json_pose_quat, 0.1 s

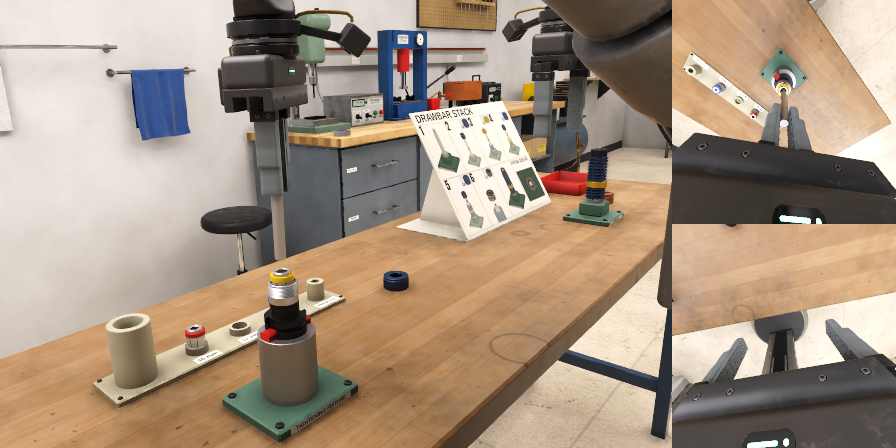R 330 -121 1072, 0 0 -100, 0 -100 0, 110. L 453 307 1052, 0 0 -100, -49 87 0, 11. Base. Camera 46 660 1154, 65 -71 -27, -74 -67 -4
{"right": {"position": [0.330, -0.121, 1.072], "rotation": [0.000, -1.000, 0.000, 0.000], "gripper": 0.110}, "left": {"position": [0.453, 0.307, 1.052], "rotation": [0.000, 0.252, -0.968, 0.001], "gripper": 0.011}, "base": [0.000, 0.000, 0.000]}

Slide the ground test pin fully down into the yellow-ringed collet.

{"left": {"position": [0.453, 0.307, 1.050], "gripper": 0.000}}
